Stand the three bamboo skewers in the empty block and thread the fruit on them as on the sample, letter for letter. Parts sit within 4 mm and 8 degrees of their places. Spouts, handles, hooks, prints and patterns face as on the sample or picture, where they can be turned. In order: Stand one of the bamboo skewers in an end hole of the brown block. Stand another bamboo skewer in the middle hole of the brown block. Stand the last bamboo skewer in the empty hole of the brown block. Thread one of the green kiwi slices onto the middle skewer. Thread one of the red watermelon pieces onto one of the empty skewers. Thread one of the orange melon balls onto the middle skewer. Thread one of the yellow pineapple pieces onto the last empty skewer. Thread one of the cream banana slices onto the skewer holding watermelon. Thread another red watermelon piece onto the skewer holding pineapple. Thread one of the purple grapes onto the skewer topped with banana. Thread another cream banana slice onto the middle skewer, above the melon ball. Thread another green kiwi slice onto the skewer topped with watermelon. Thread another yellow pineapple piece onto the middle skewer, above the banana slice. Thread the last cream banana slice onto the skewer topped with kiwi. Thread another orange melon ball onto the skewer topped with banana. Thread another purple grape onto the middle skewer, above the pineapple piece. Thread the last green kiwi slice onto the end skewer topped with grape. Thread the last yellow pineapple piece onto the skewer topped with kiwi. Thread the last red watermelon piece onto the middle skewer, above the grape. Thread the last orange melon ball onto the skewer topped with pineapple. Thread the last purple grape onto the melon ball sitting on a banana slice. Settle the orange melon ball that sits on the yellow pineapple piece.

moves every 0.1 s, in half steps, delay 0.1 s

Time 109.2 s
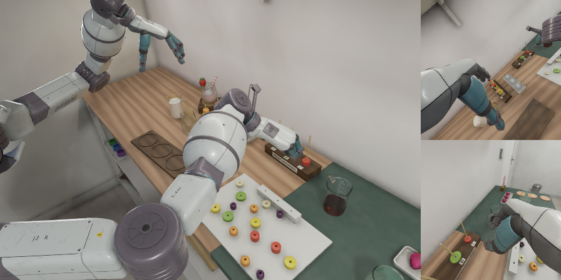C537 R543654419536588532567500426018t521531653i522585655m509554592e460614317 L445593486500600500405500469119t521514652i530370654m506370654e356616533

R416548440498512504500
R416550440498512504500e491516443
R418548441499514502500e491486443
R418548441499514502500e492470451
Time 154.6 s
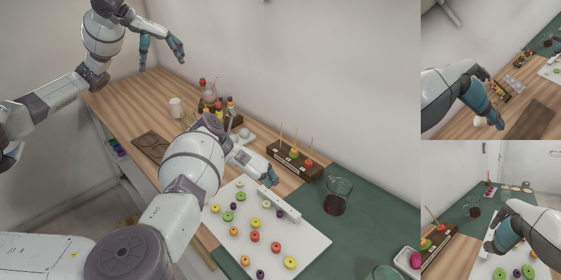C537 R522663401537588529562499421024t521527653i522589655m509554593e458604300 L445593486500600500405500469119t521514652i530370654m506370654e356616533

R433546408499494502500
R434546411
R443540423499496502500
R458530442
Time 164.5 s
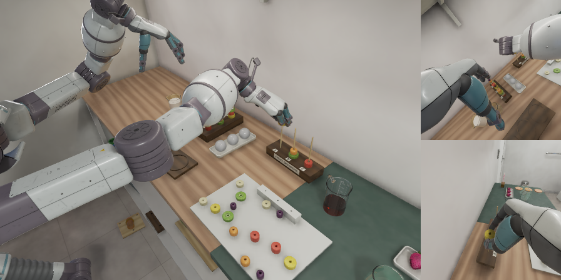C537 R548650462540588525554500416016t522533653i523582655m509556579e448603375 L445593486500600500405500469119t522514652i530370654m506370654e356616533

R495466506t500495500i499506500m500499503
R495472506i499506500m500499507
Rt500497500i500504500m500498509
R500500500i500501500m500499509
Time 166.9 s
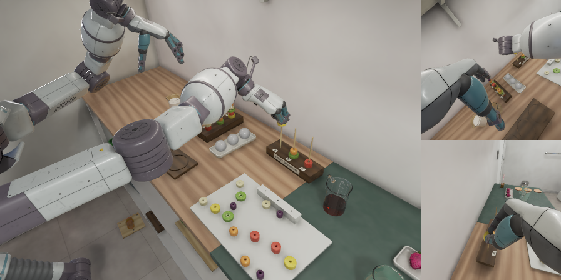C537 R547648462540588525554499416000t523545653i525573654m509554586e448602374 L444592485500600500405500469119t522514652i530370654m506370654e356616533

R504578505t499512496i501489496m500500496
R504596505t499511496i501491497m500500496
R506604505t499512496i501490497m500500496
R506604505t499513496i502489497m500501497
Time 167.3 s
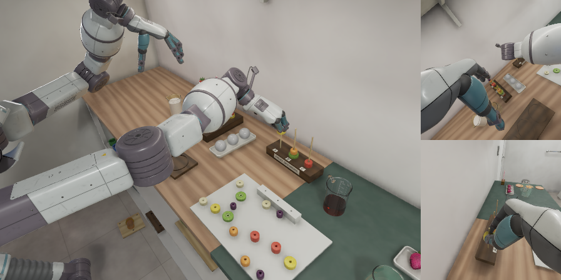C537 R547660462541588526554499416000t524544653i524573654m509554582e449607375 L444592485500600500405500469119t521514652i530370654m506370654e356616533

R504596505t499515495i502487496
R503586504m500501499
R503570504i501488496
R503554504t499513496i501489496
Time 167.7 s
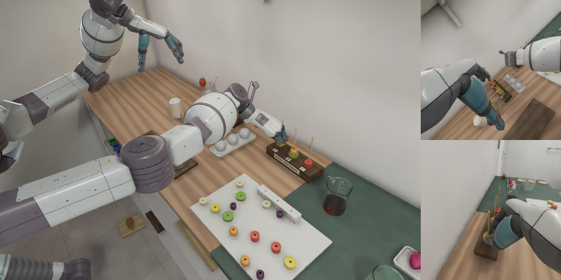C537 R547674462540588525554500416000t524544653i525572654m509555579e448615377 L444592485500600500405500469119t522514652i530370654m506370654e356616533

R503538504
Rt499512497i501490497
hold
hold
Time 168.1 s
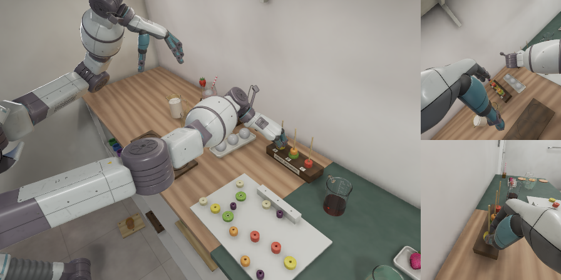C537 R547676463540588526554500416000t524545653i524573654m509556579e447617377 L444592485500600500405500469119t521514652i530370654m506370654e356616533

Rt499510497i502490497
R504520502t498508497i501492497
R502512501t497499499i500500499m500500502
R502502501t497489500i499509500m500499509
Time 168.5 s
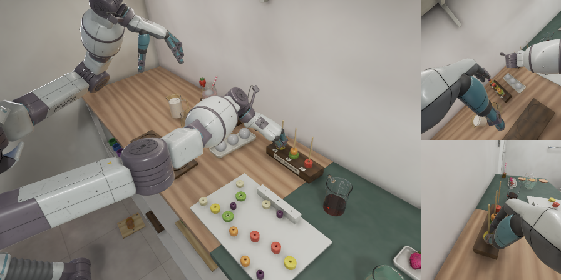C537 R547676463540588526554500416000t525545653i524573654m509556579e447617377 L444592485500600500405500469119t521514652i530370654m506370654e356616533

R502496501t497485501i498513501m500499512
R502484501t497484501i498513501m500499510
R499466502i499506500m500500506
R497440501t500497500
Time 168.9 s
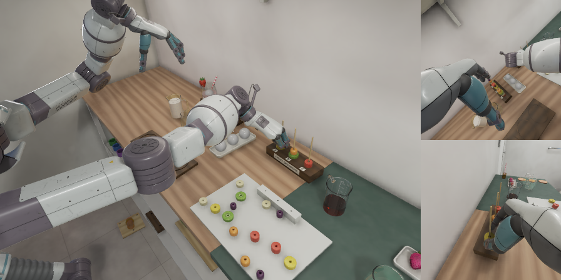C537 R548675463540588525554500416019t522530653i522586655m509554591e448616377 L445593486500600500405500469119t521514652i530370654m506370654e356616533

R498414499
R501392498t500501500
R500386500t500501500
R486406488
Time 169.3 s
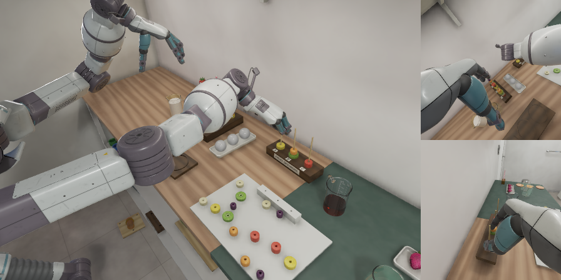C537 R547656462540588525554500416021t522529653i523586655m509554593e448607376 L445593486500600500405500469119t521514652i530370654m506370654e356616533

R457450466
R435498443
R424534433499500502500
R423550432e532522395
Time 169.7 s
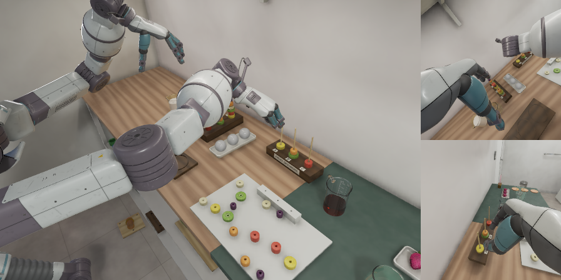C537 R538648455541588525554499416020t522530653i523586655m509554593e453599363 L444593486500600500405500469119t521514652i530370654m506370654e356616533

R419556435e526528403
R419556435e520526414
R419554435498502504500e514520422
R420554433
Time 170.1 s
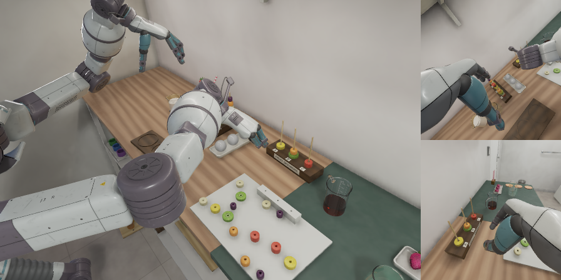C537 R522658442541588525554499416020t522530653i523586655m509554593e458603343 L445593486500600500405500469119t521514652i530370654m506370654e356616533

R418556432e508510434
R420556433499502502500e504494437
R421554436e502494445
R428548444e500484457
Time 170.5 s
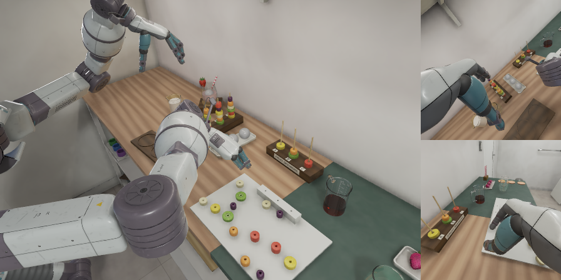C537 R505668428541588525553499415020t522530653i523586655m509554593e460604329 L445593486500600500405500469119t521514652i530370654m506370654e356616533

R446538456e499480472
R469524473500502504500e498484486
R486514488
hold
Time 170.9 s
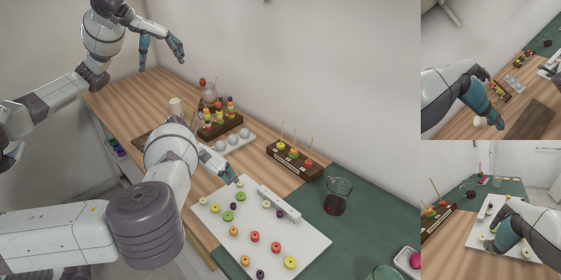C537 R496675420540588525552500415020t522530653i523586655m509554593e460601322 L444592486500600500405500469119t521514652i530370654m506370654e356616533

hold
hold
R512508502
R524516506
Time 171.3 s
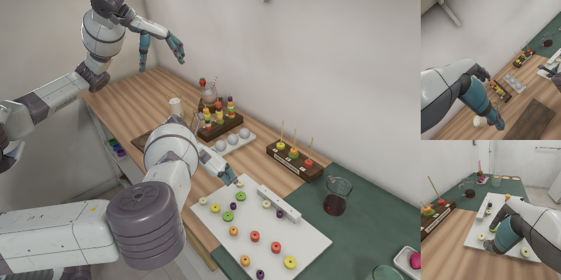C537 R496675421540589524552500415020t522530653i523586655m509554593e460601322 L445593486500600500405500469119t521514652i530370654m506370654e356616533

R534524509498500499500
R536528510
R528532508
R514532503500500500500
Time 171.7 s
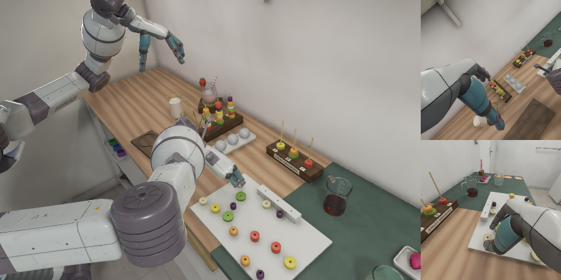C537 R502680422540589523552499415020t522530653i523586655m509554593e460604324 L445593486500600500405500469119t521514652i530370654m506370654e356616533

R504528500
R500524500
R498514499
R499506502
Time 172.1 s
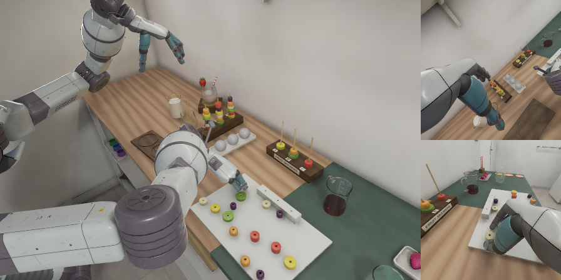C537 R503686422540589523552499415020t522530653i523586655m509554593e460607325 L445593486500600500405500469119t522514652i530370654m506370654e356616533

R500502500
hold
Rt499501500i500499500
Rt499505500i500496500
hold
Rt499505500i500496500
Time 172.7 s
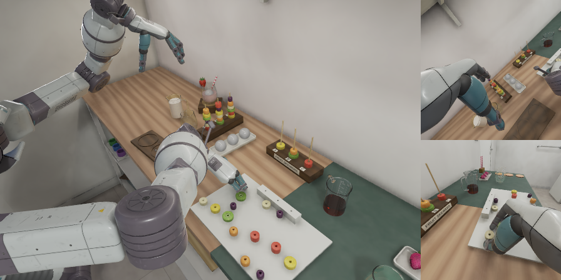C537 R503686422540589524552499415019t522531653i523585655m509554593e460607325 L445593486500600500405500469119t521514652i530370654m506370654e356616533

Rt499505500i500496500
Rt499505500i500496500
Rt499505499i500496500
hold
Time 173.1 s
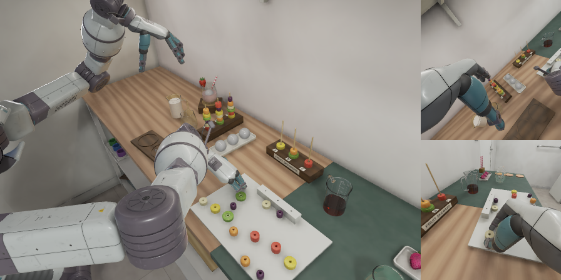C537 R503686422540589524552500415012t522536654i523581655m509554593e460607325 L444593486500600500405500469119t521514652i530370654m506370654e356616533

Rt500514496i502487496m500500497
Rt501522493i503479493m500499496
Rt502525491i504476491
Rt502526492i504476492m500500496
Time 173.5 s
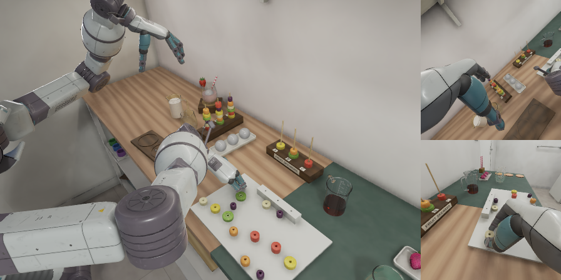C537 R503686422540589524552499415009t522537653i523579654m509554590e460607325 L445593486500600500405500469119t521514652i530370654m506370654e356616533

Rt502525492m500500496
Rt502522493i504479493m500500496
R502498501t502525492i504476492m500500496
R504482502m500500496
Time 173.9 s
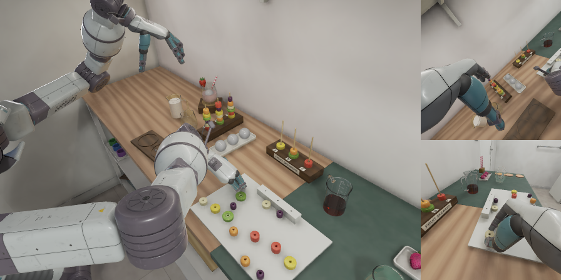C537 R503686422540589524552499415008t522538653i524579655m509554586e460607325 L445593486500600500405500469119t522514652i530370654m506370654e356616533

R511462501t503522493i503479493m500500496
R531442505t503515496i502485496m500500496
R554434508t502511497i501490497m500501497
R576434510t502511497
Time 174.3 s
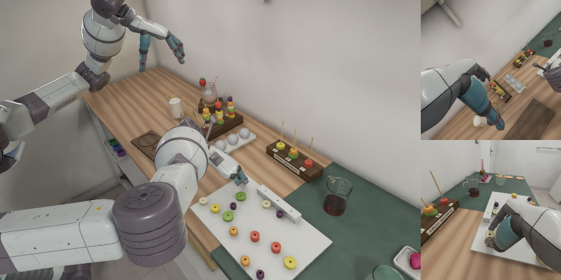C537 R506679423540589524552499415008t521538653i524579655m509554581e460604325 L445593486500600500405500469119t522514652i530370654m506370654e356616533

R587440514500498500500m500502499
R592444514t502512497i502488497
R590444513t502515496i502485496
R590442513t503517495i503483495
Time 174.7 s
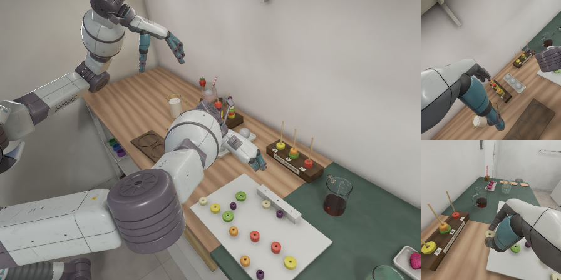C537 R523667426539589523553499415009t521538653i523579655m509556579e460598328 L445593486500600500405500469119t522514652i530370654m506370654e356616533

R590444513501498498500t503520494i503480494
R590444513t504522493i504478493
R590444513t504525491i504476491
R588444512t504525492
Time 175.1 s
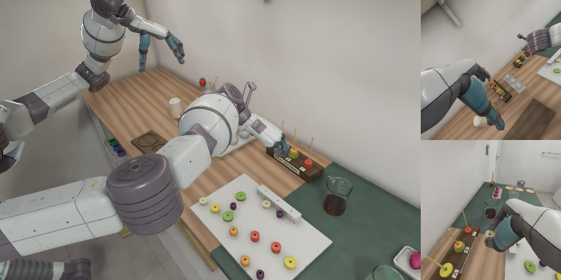C537 R541655428538589524553499415009t522538653i523579655m509556578e459595335 L445593486500600500405500469119t521514652i530370654m506370654e356616533

R584448512499498497500
R564460511
R544474507
R521488502
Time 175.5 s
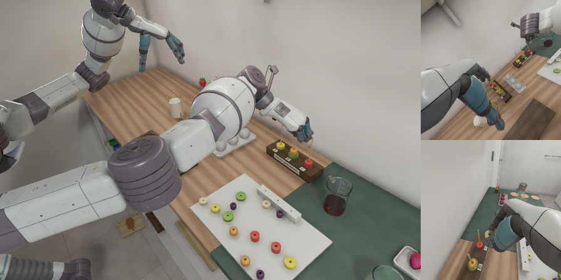C537 R558645431538590523554499416009t522538653i524578654m509556578e457593346 L445593486500600500405500469119t521514652i530370654m506370654e356616533

hold
R500500500t503519494i502483495
Rt502512497i501490498m500500499
Ri501491498
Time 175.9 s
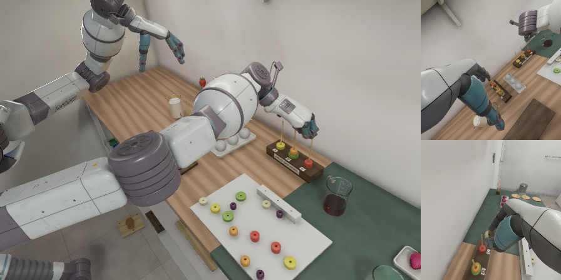C537 R560643431539589524554499416009t522538653i523578654m509556578e456593348 L445593486500600500405500469119t521514652i530370654m506370654e356616533

Rt502511497
R511502506
R528506510503500499500
R536508514
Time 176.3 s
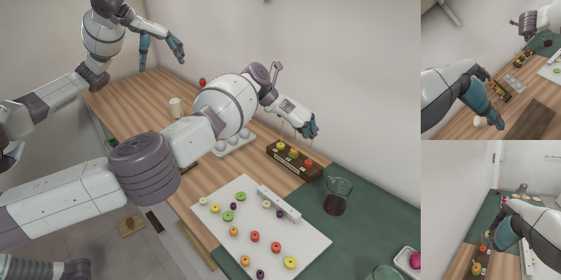C537 R562643432539589524554499416009t522538653i523579655m509556578e456594351 L445592485500600500405500469119t522514652i530370654m506370654e356616533

R530510511t502513497i502486496m500500501
R516510508t502516496i502484495
R505510503t502515496i502485495
R501510498t502511497i502490497
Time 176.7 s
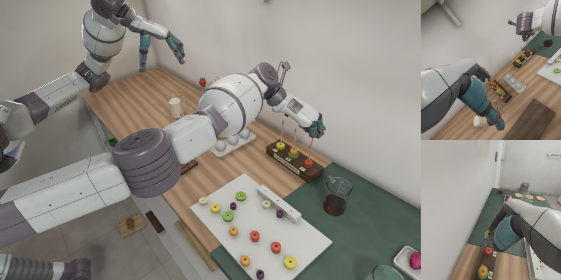C537 R567645434539589525554500416009t523538653i523579655m509556578e455596356 L445593486500600500405500469119t521514652i530370654m506370654e356616533

R501512498
R500514500
R500512500i501489497
R500510500t501512497i501488497
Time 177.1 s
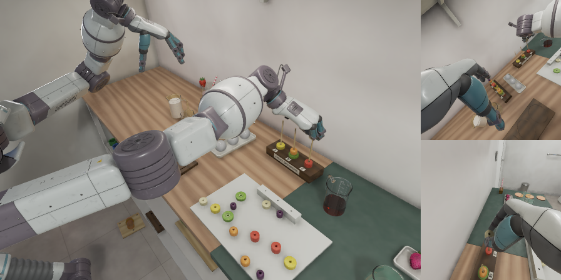C537 R567647434539589525554499416009t523538653i524579655m509556578e455597356 L445593486500600500405500469119t522514652i530370654m506370654e356616533

Rt501515496i502485496
Rt501518495i503483495
Rt501520494i503481494
Rt501523493i503478493
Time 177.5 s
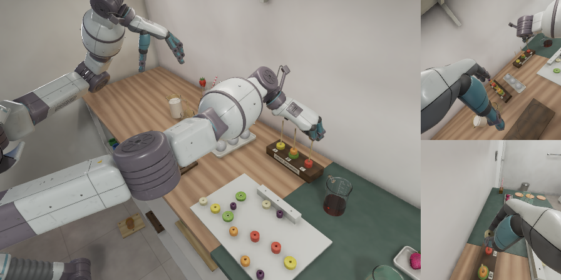C537 R567648433540588525554499416009t524538653i524579655m509556578e455598356 L444593486500600500405500469119t522514652i530370654m506370654e356616533

R502506501t502525491i504476491
R502508501t502525492
R500510500
R500510500
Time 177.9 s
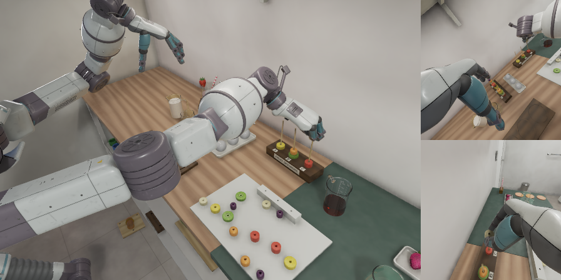C537 R567648434540588525554499416008t524538653i524579654m509556578e455598356 L444593486500600500405500469119t522514652i530370654m506370654e356616533

R500510500
R501510503
hold
hold
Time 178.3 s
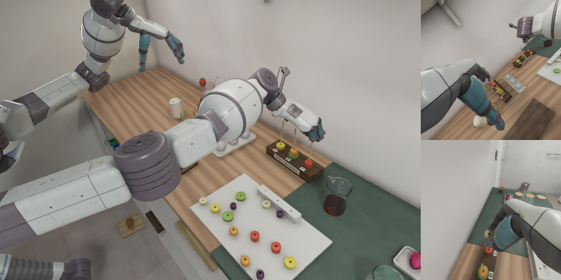C537 R567649434540588525554499416009t524538653i524578654m509556578e455598356 L444592486500600500405500469119t521514652i530370654m506370654e356616533

R500506500
hold
hold
R500512500
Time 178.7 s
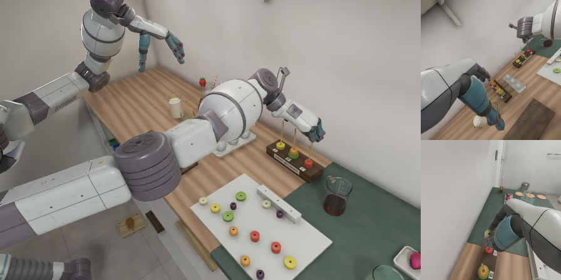C537 R567649434540588525554499416009t524538653i524578654m509556578e455598356 L444592486500600500405500469119t521514652i530370654m506370654e356616533

R500520500
R500536500
R500550500
R499574502
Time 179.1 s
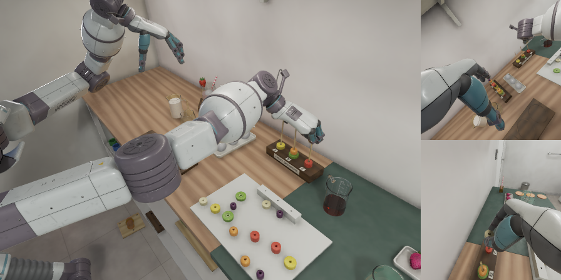C537 R567652434540588525554499416009t524538653i524578654m509556578e455600356 L444592486500600500405500469119t521514652i530370654m506370654e356616533

R499590502
R499594502
R500586500
R500566500
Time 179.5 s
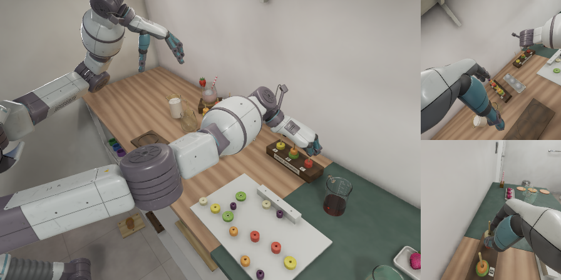C537 R566666434540588525554499416009t524538653i524578654m509556578e456607356 L444592486500600500405500469119t522514652i530370654m506370654e356616533

R500548500
R500526500
hold
hold
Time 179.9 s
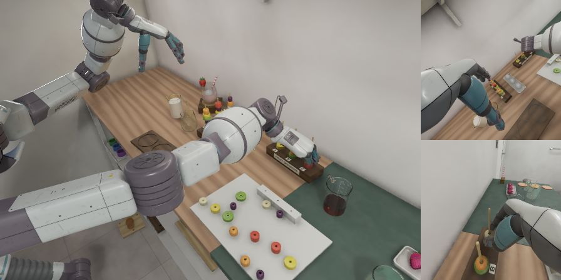C537 R566674434540588525554499416009t524538653i524578654m509556578e456611356 L444592486500600500405500469119t521514652i530370654m506370654e356616533

hold
R502508501t500519494i502482494
R502502501t500507498i501494498
R502500501499500502500t500499500i501500500
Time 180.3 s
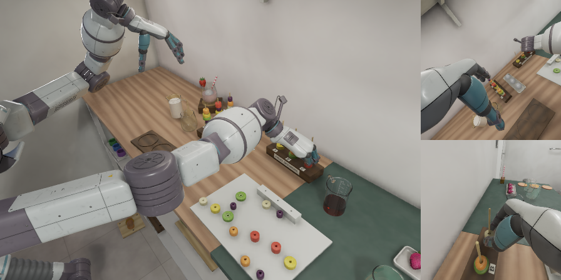C537 R566674434540588525554499416009t525538653i524578654m509556578e456611356 L444592486500600500405500469119t522514652i530370654m506370654e356616533

R501496503i501500500
Rt500499500i500501500
R500492500t500499500
R501478498t500498500i499502500
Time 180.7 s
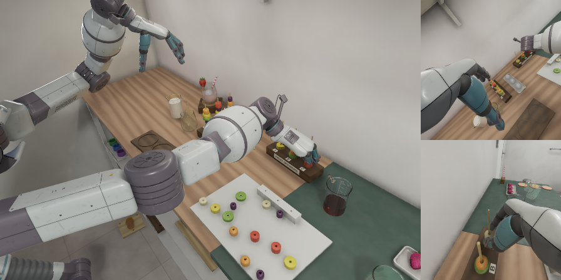C537 R566674434539589525554500416012t525536654i524580654m509556578e455611357 L445593486500600500405500469119t521514652i530370654m506370654e356616533

R501456498t499494500i499505500m500499504
R500424500t498495500m500498508
R498400499i499503500m500498509
R496388498t498499499m500499509
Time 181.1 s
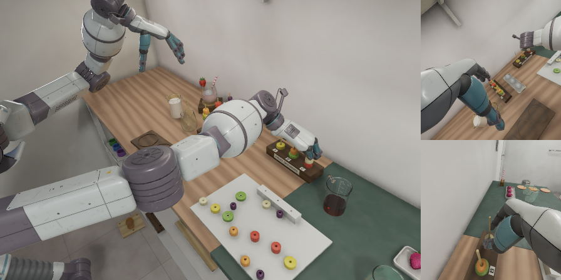C537 R566665434539589525554499416018t524531654i523585654m509555582e456606356 L445593486500600500405500469119t522514652i530370654m506370654e356616533

R489396490t498500500m500500506
R466438466m500500503
R442484438m499501502
R430524418499502502500
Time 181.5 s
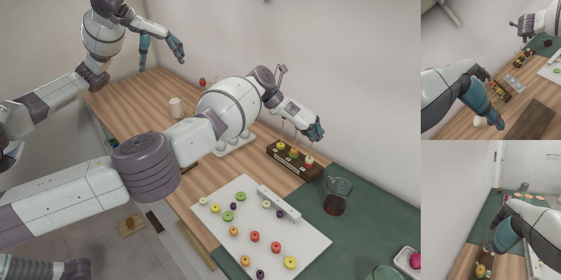C537 R563645431540589525554499416019t522530653i523586654m509554591e456595350 L444593486500600500405500469119t521514652i530370654m506370654e356616533

R428534417
R426542421501502503500m500500501
R425542423
R424542422e498502397
